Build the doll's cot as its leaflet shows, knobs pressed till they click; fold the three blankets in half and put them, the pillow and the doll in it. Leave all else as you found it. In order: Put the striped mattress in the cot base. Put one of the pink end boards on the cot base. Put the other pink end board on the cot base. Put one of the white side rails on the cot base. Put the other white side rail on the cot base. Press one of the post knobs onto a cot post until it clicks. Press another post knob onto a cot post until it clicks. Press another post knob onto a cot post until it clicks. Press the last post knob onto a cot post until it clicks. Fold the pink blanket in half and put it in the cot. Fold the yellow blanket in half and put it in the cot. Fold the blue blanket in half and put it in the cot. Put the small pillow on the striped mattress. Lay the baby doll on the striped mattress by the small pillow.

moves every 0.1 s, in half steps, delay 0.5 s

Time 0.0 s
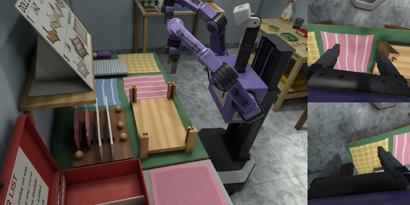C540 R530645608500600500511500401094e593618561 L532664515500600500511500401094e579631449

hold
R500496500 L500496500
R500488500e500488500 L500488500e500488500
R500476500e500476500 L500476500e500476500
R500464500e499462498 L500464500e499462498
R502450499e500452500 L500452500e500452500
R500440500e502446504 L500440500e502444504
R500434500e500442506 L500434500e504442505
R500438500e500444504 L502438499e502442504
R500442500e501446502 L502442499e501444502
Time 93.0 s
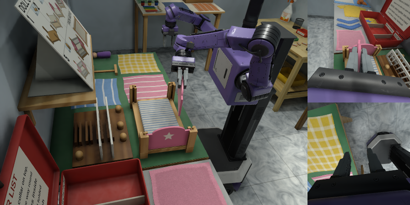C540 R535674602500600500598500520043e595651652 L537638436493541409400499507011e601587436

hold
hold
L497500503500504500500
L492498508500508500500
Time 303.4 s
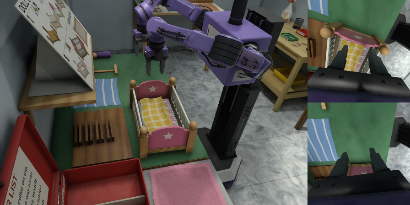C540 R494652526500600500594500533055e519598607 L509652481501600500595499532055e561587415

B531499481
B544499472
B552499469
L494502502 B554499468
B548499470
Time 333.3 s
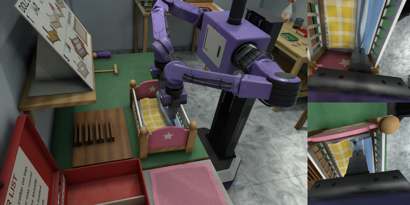C540 R518668469506600501598494519002e516592550 L527668423506600502598494519003e599601386

R488506498501500497500 L488506498
R488508498501500497500 L488506498
R490508498501500497500 L488508497
R490508496 L490508498501500497500
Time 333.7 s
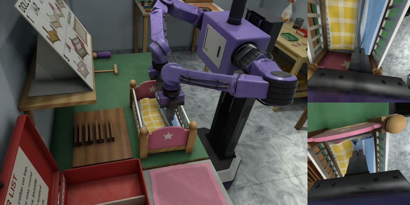C540 R516670469507600501598493519002e516594549 L525670422507600502598493519003e596601386

R488508498501500497500 L490508498
R488508498e495518498 L488508498
R488508498498500496500e494518500 L488508497499500498500
R488508498e494516500 L488508498
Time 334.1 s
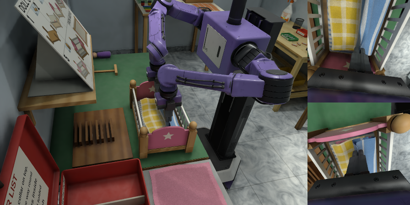C540 R514671468509600502598491519002e516596549 L523671422509600502598491519003e593600387

R488508498501500497500 L488508498500500496500
R488508498501500497500 L488508498
R488508498 L488508498
R488508498501500497500 L490508498501500497500
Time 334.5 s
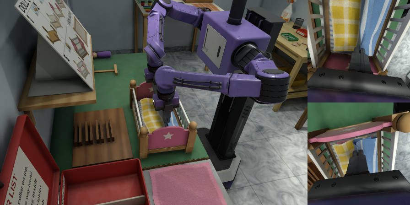C540 R512672468510599502598490519002e515598548 L521672422510600502598490519003e591600388

R488508498 L490508498
R488508498501500497500 L488508498
R488508498 L488508497499500498500
R488508498 L488508498501500497500
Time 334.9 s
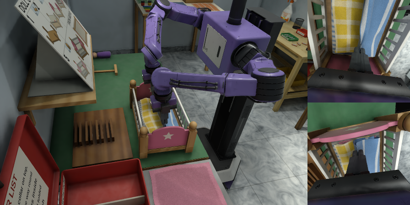C540 R510674468512599502597488519002e514600547 L519674421512599502597488519003e588600389

R490508498499500498500 L488508498
R490508498501500497500 L488508498501500497500
R490508498 L490508498
R488508498501500497500 L490508496498500496500
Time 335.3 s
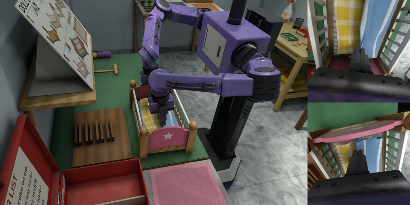C540 R508675467513599502597487519002e514602547 L517675421513599503597487519003e586600390

R488508498 L490508498
R488508498501500497500 L488508498501500497500
R488508498 L488508498501500497500
R488508498501500497500 L488508498
